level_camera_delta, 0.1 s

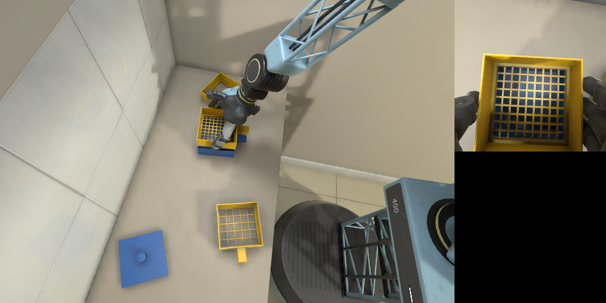R 15 700 439, -40 92 3, 7 0 100, 126, tips 0 -75 177, 30 75 179, 0 75 179, -30 74 179. Camera 811, 6 90 44, 100 -6 0

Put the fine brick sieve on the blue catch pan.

R500513500500499500485t500508501i500495501m500495501r500495501
